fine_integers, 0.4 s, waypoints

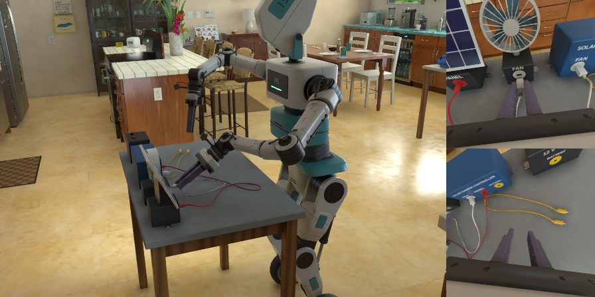R 477 -242 149, 23 24 -94, -38 -87 -31, 33. L 615 124 49, 82 0 -58, 0 -100 0, 17. Base. Camera 897 1615 736, -28 -90 -34, -95 31 -3
47735,-24192,14878,-27762,6122,-2465,3324,61503,12403,4923,27888,56,14405,1684,0,0,0

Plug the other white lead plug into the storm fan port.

47737,-24196,14880,-27760,6122,-2465,3324,62313,12432,4653,27878,72,14469,0,52,0,-8
